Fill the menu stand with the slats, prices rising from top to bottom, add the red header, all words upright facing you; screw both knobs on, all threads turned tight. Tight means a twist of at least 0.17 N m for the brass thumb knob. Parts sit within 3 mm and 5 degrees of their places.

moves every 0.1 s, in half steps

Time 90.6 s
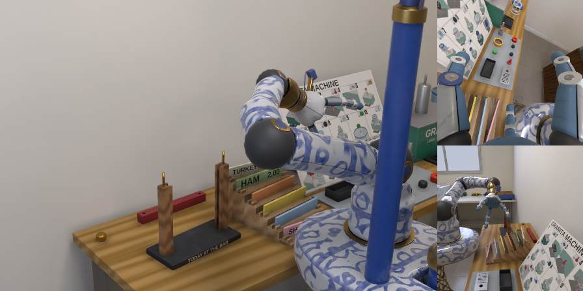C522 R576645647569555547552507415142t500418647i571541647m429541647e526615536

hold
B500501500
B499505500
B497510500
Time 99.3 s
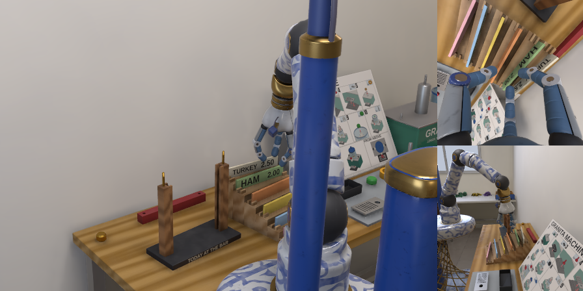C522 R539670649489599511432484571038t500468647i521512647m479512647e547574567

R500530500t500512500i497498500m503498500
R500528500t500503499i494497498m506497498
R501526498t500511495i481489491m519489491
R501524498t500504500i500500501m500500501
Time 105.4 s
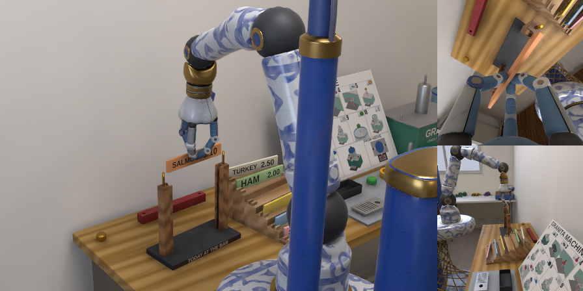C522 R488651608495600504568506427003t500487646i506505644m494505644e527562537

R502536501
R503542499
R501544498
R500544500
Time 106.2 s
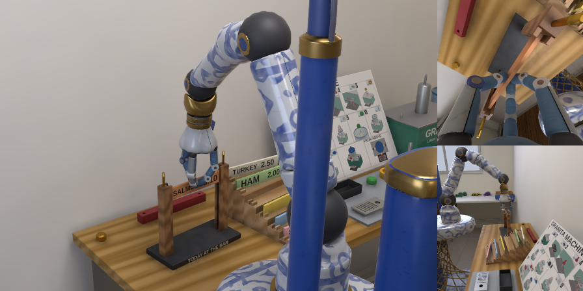C522 R489670608495600504568506427003t500487646i506505644m494505644e521566543

R500544500
R500540500
R500532500
R500522500
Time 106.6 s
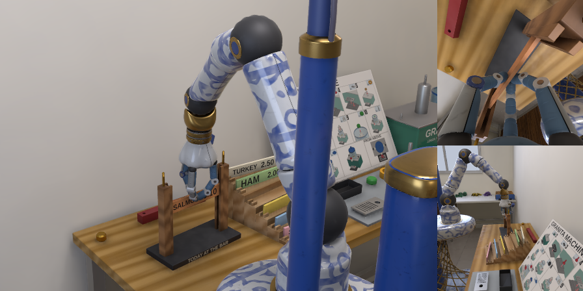C522 R488679608495600504568506427003t500487646i506505644m494505644e518568546

R501512498
hold
hold
hold
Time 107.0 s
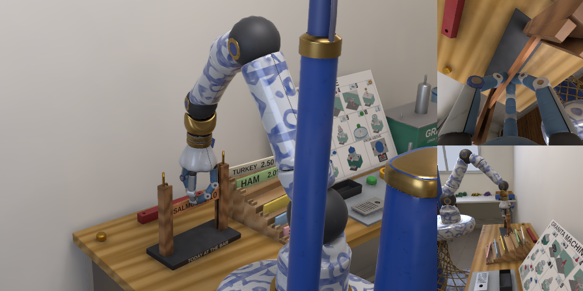C522 R489681608495600504568506427003t500487646i506505644m494505644e517568546

R500504500502500501500
R500512500
R500526500
R500536500
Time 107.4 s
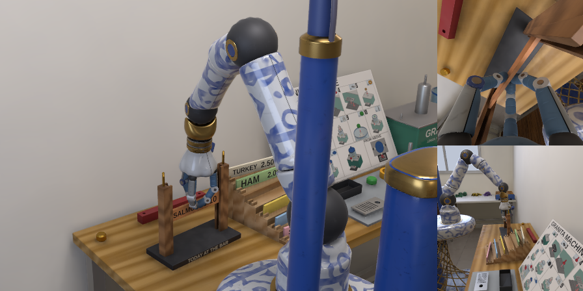C522 R489685608495600505568507427003t500487646i506505644m494505644e516569547

R500542500
R500544500
R502546501
R500546500
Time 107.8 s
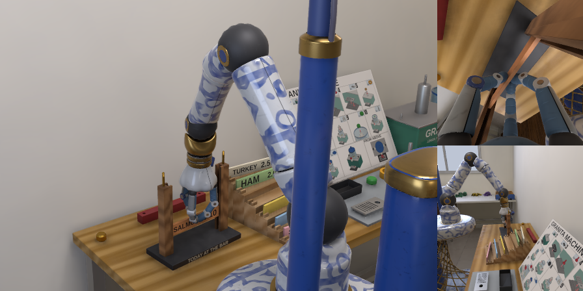C522 R489695608495600505568507427003t500487646i506505644m494505644e513573552

R500544500
R501542498
R501534498
R500524500
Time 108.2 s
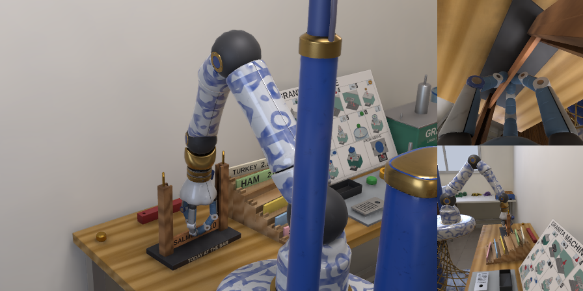C522 R489703608495600505568507427003t500487646i506505644m494505644e510577557

R500512500
hold
R500500500
hold
Ri491493494
Rt500507496i496496496m505496496
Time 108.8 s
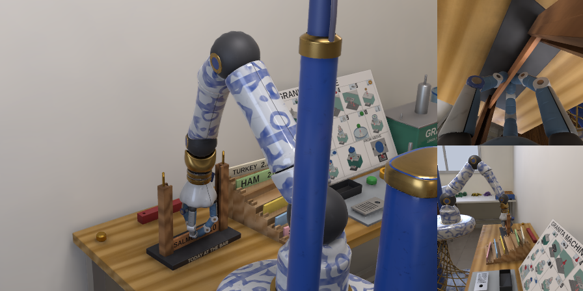C522 R489704608495600505568507427003t500487646i506505644m494505644e509578557

Rt500498499i505501501m496501501
Rt500492501i511505503m489505503
Rt500492501i512505503m488505503
Ri510504502m490504502
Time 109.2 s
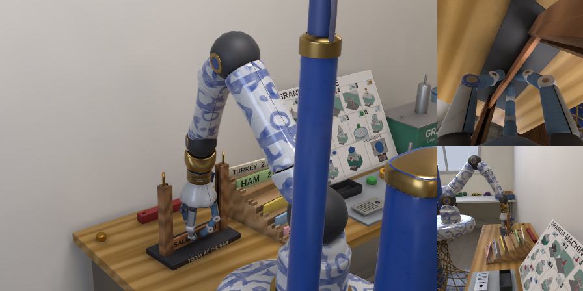C522 R489704608495600505568507427023t500480647i516509646m484509646e509578557

R500498500t500498500i504502501m496502501
R500484500
R500462500
R501428498
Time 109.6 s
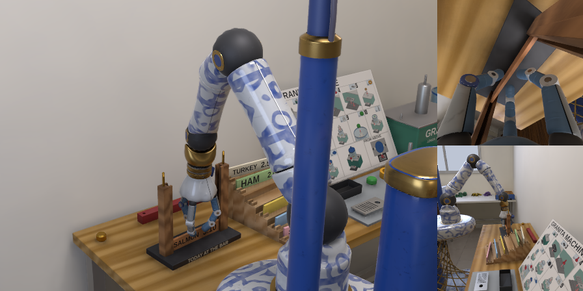C522 R489698608495600505568507427027t500479646i519511647m481511647e510576555

R500400500
R502382501500498500500
R504374502500492500500
R508374501503470499500
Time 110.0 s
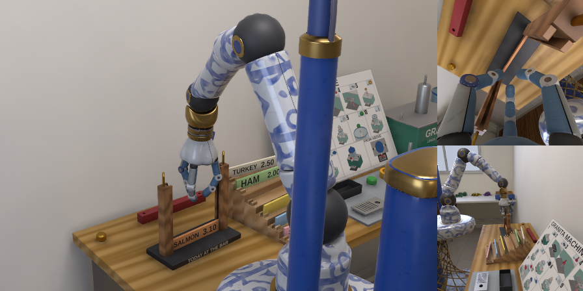C522 R489673608494600506572508431027t500479646i519511647m481511647e519567544

R520380504505446498500
R551396513508420497500
R582418522511398494500
R605452525514388493500
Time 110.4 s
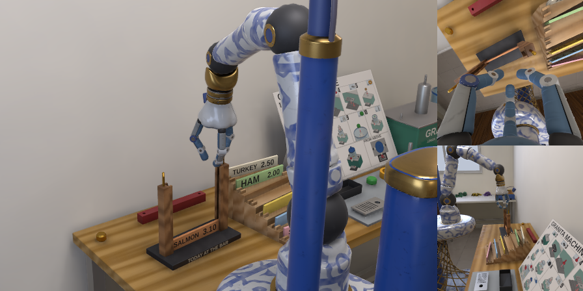C522 R502652612492599509599509488027t500479646i519511647m481511647e533561536

R615482527514386493500
R620508529515386491500
R618524529515386489500
R614538529516386487500
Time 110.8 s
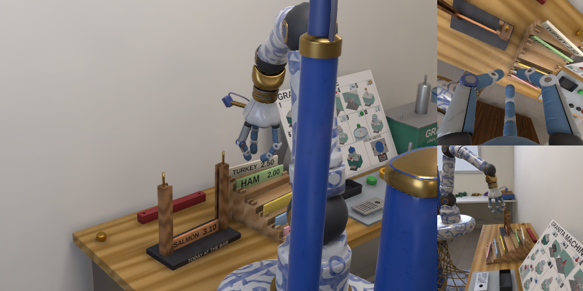C522 R528655618489599513574499567027t500479646i519511647m481511647e541560535

R610550527519386486500
R605562525520384484500
R599572523520386483500
R588584522520390483500
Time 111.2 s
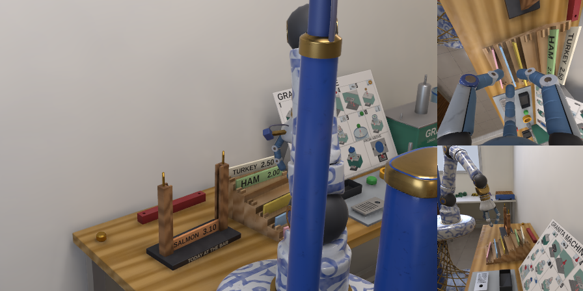C522 R550669624488598518498482598027t500479646i519511647m481511647e543562544

R576594520518398484500
R561602515514422487500
R544602510513446490500
R524584506507470494500
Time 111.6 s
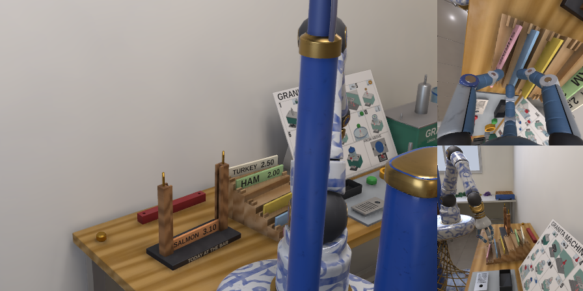C522 R563691627486597520449476582027t500479646i519511647m481511647e551569560

R507556503503488497500
R497528501
hold
hold
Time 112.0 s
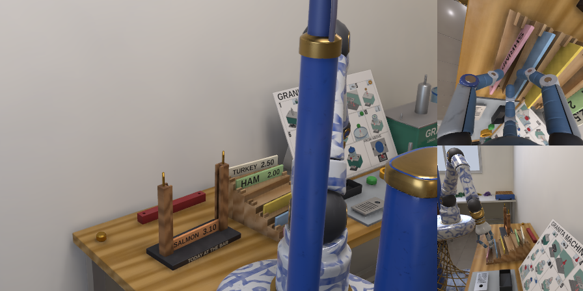C522 R563696627486597520446475581027t500479646i519511647m481511647e554572565

R500500500
R500502500
R500516500
R502532501t500502500i498499500m503498500
R502534501t500508500i493496500m505497500
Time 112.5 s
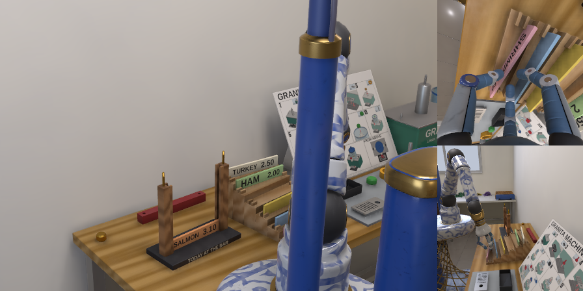C522 R563700627486597520446476581026t500479646i518511647m482510647e555574567

R500528500t500510500
R499516497t500505500m505497500
Ri496498500m505497500
R500500500t500503499i496497498m504498498
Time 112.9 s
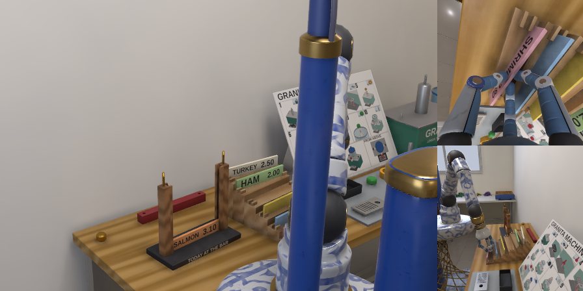C522 R563704627487597520446476581012t500486647i512508647m487507647e556576570

Rt500508496i490494494m509495494
Rt500512493i486491490m514492490
Rt500513493i487491491m512492492
Ri491491493m509492494
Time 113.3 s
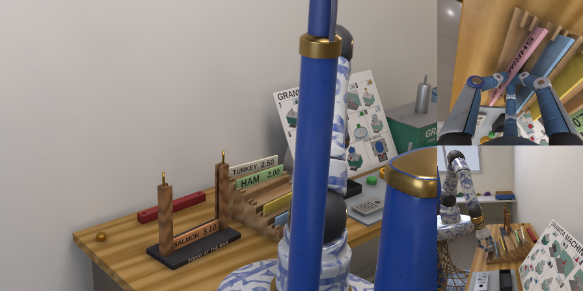C522 R563704627487597520446476581004t500488646i507506644m493506644e557576570

Ri492491494m507492495
R499496502
R499480502
R497460501
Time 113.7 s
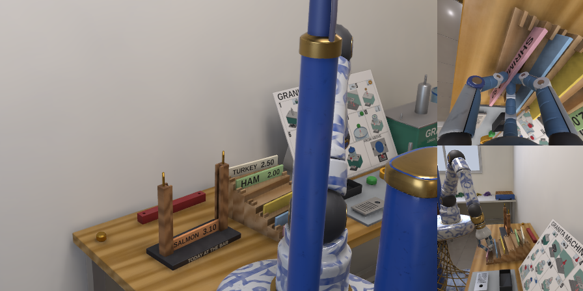C522 R563702627487597520446476581004t500488646i507506644m493506644e556575569

R482430497499500497500
R466406492495498496500t500514493i493492495m506492496
R443398486493496495500
R425398483490494493500
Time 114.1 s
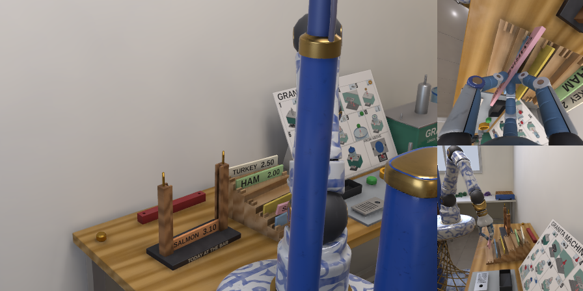C522 R556684625489598518444479580003t500488646i507505644m493505644e547567557

R410404481489494491500i493491495m505491495
R402412480487492490500
R396418479487492490500
R391424480488492493500
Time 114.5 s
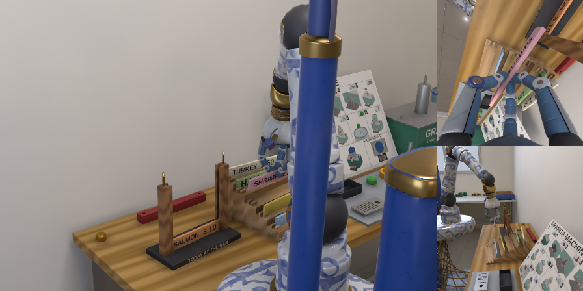C522 R535665621495599509439489579003t500487646i506505644m493505644e540562544

R388430478488492493500t500513494i490493493m510494494
R384434477486492492500
R382440476488492493500
R379446477488492493500
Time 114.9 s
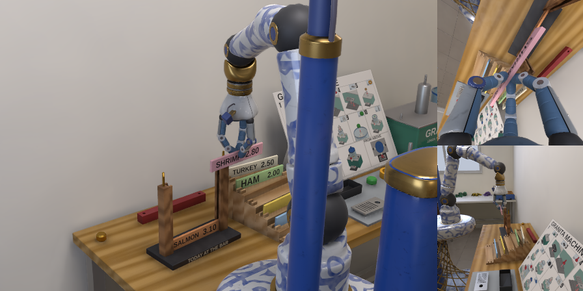C522 R511650615500600501434500575003t500488647i506505644m494506644e535562541

R384460477491494496500
R396476479494498498500t500512493m509492493
R430498485
R465518491497498501500
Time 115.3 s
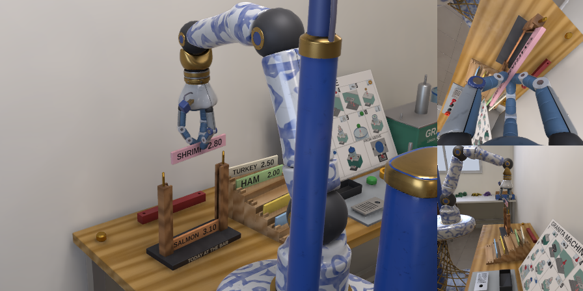C522 R489645611504600496433505574003t500488646i506505644m494505644e527564544

R488516497
hold
R500500500
hold
hold
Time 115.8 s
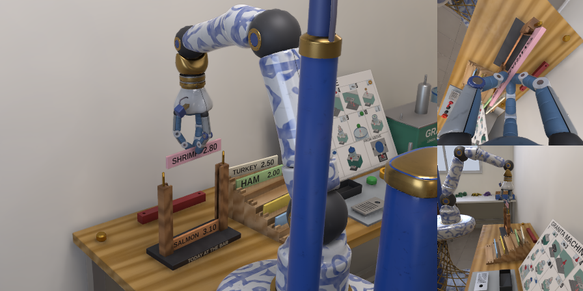C522 R488647610503600495432505573003t500488646i506505644m494505644e527565545

R502506501
R502512501
R499520502
R500528500499500502500
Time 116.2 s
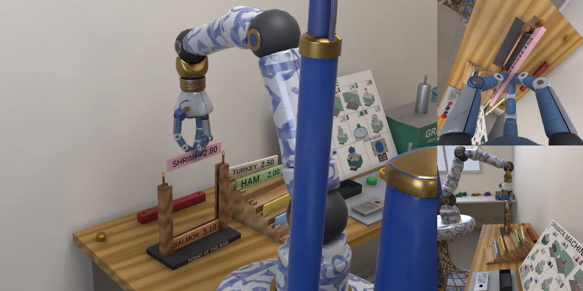C522 R488650611503600496432505573003t500488646i506505644m494505644e526565546

R500538500
R500542500
R500546500
R500546500
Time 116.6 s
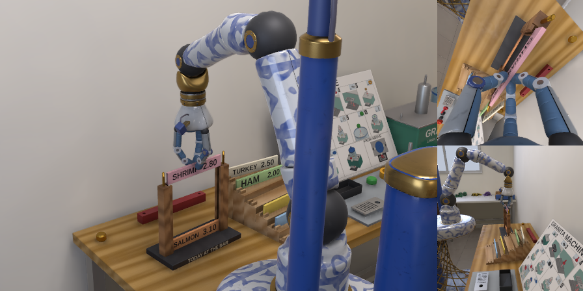C522 R488659611502600495432505573003t500488646i506505644m494505644e525566548

R500546500
R500546500
R500546500
R500544500
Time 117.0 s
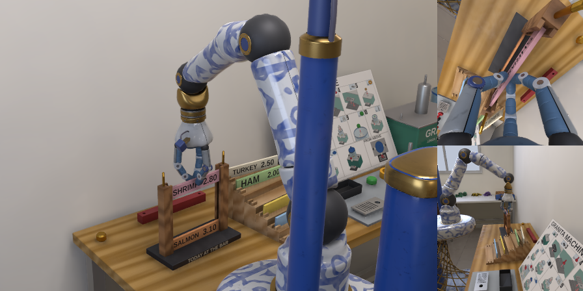C522 R488669611502600495432505573003t500488646i506505644m494505643e522569551

R500544500
R500546500500500500500
R500546500
R500546500
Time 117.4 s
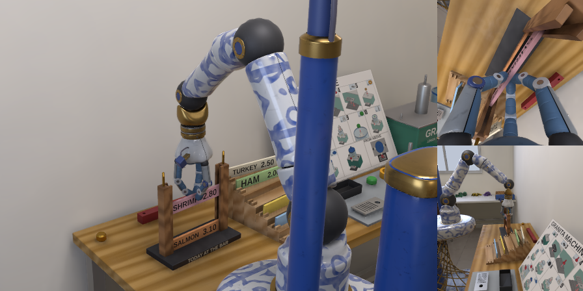C522 R488680611503600495432506573003t500488646i506505644m494505643e520571555

R500546500
R500546500
R500546500
R500544500
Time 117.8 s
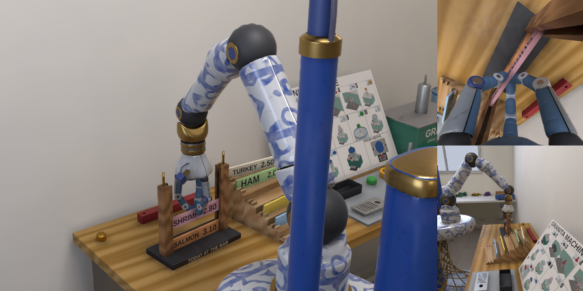C522 R488690611503600495432506573003t500488646i506505644m494505643e517575559

R500536500
R500526500
R500514500
hold
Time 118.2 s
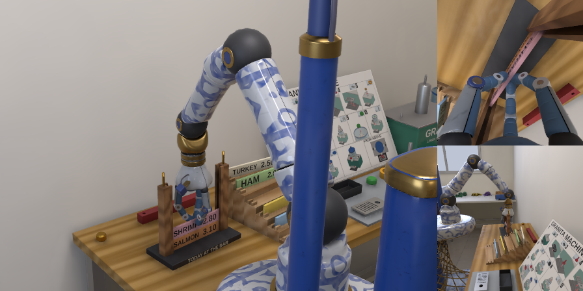C522 R488696611502600495432506573003t500488646i506505644m494505643e515577562

hold
Rm509493494
Rt500508496i495496497m504496497
Rt500499499i505501501m495501501
Rt500492500i511505503m489505503
Rt500492500i512505503m488505503
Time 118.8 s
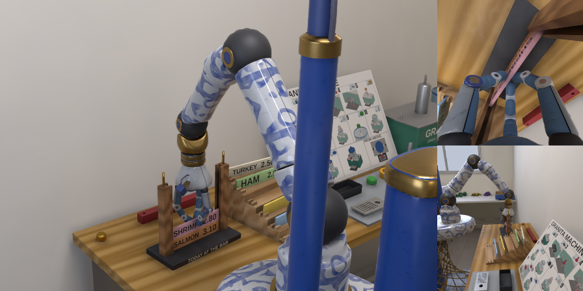C522 R488696611502600495432505573015t500483646i512508645m487508645e515577562

R500498500t500493500i510504502
R500484500t500498500i504502500m496502501
R500464500i501501500
R501432498
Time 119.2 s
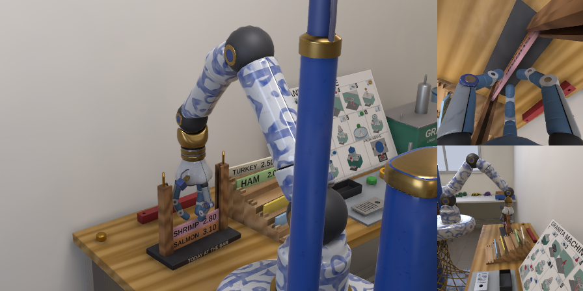C522 R488691611502600495432505573026t500479646i518511646m482511646e516576560

R500402500500502500500
R500382500500504500500
R502374501501504498500
R508372508503506499500
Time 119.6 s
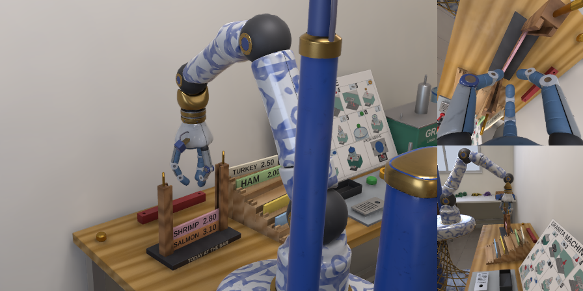C522 R488665611502600496434504575026t500479646i518511647m482511646e523568550

R516378520502506501500
R533406549502506501500
R554440577500508500500
R568478596500508500500
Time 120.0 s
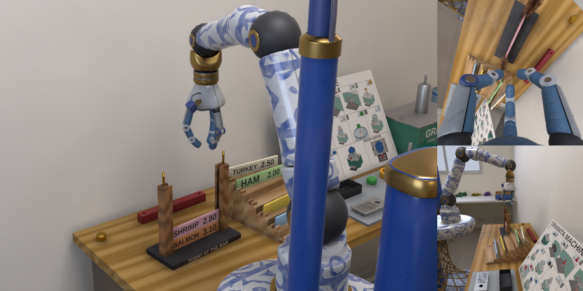C522 R497647623501600497438503579026t500479646i518511647m482511647e527566550

R575504606502506501500
R575526606504506502500
R573542605504508502500
R572552602504508500500
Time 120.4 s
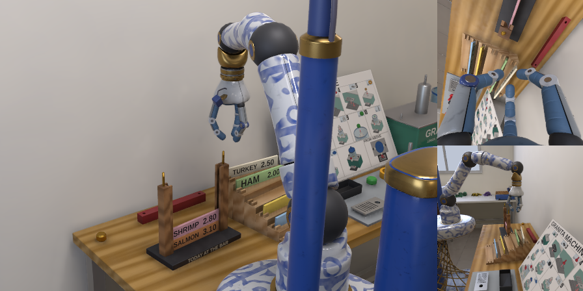C522 R512653646500600498442501582026t500479646i518511647m482511647e528575566

R570562597504506500500
R561572587504504502500
R553576575504504502500
R535568550
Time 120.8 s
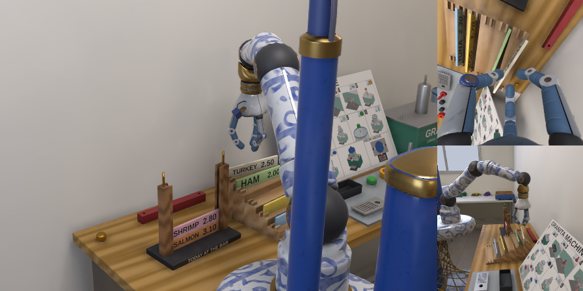C522 R525668663499600500445500584026t500479646i518511647m482511647e532589582

R517552522
R504528506
hold
hold
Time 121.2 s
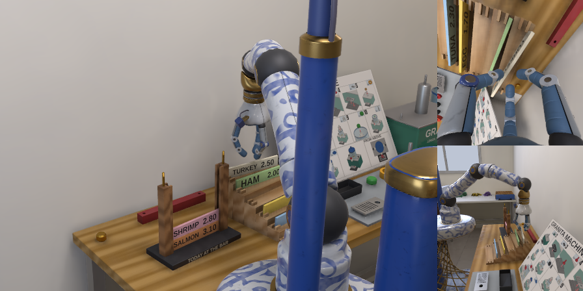C522 R526673665499600500445499584026t500479646i518511647m482511647e532593585

hold
R500516500
R500532500t500502500i498498500m502499500
R500536500t500508500i493496500m507496500
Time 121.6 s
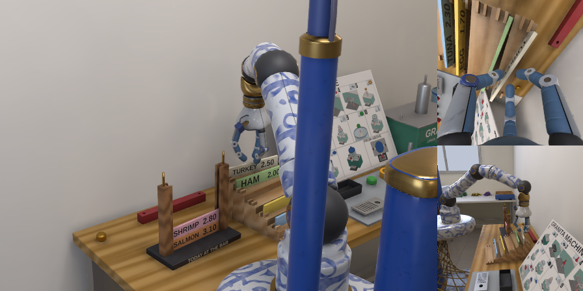C522 R526678665499600500445499584024t500480646i517510647m482510647e532594586

R501528498t500501500i498499499m502499499
R501516498t500505498i492496497m508496497
Rt500503500i497498500m503498500
hold
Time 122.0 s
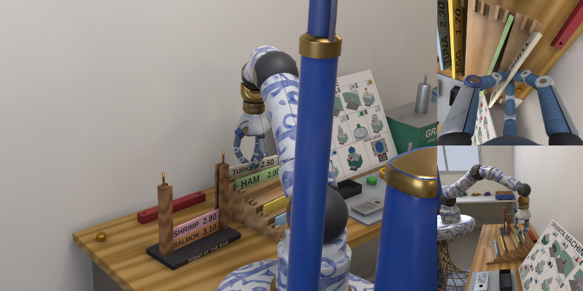C522 R526681665499600501445499584011t500485646i511507646m488507646e532595586

Rt500498501i498499501m502499501
Rt500502499i496498498m504498498
Rt500507496i491494494m509494494
Rt500514493i485491490m515491490
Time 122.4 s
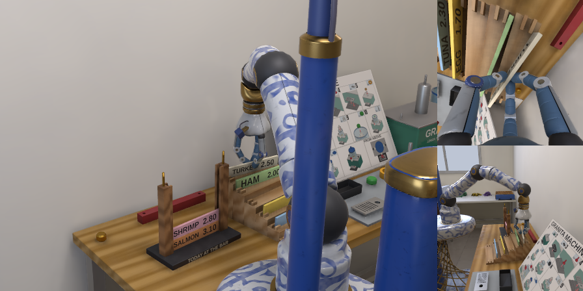C522 R526681665499600501445499584005t500486645i507505644m493505644e532594586

Rt500513494i488492492m512492492
R500496500i491493494m510493494
R500484500m509493494
R499464497i491492494
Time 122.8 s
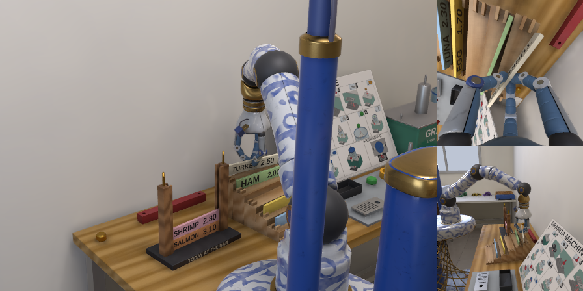C522 R526678665499600501445499584003t500487645i506505644m494505644e532594586

R489440485m509492494
R475422466498498499500
R458418441497494497500
R445424424497492497500
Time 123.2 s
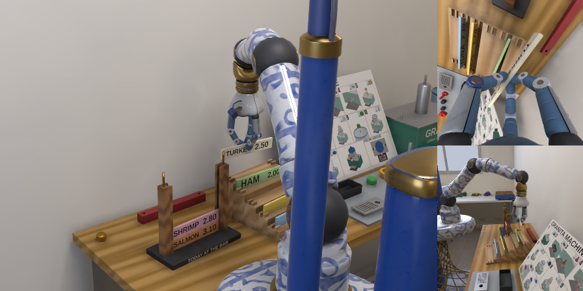C522 R519662655501600500443500582003t500487646i506505644m494505644e530585578

R437432412496490498500
R434440409496490498500
R433448406496490498500
R430456403494490498500i492491494
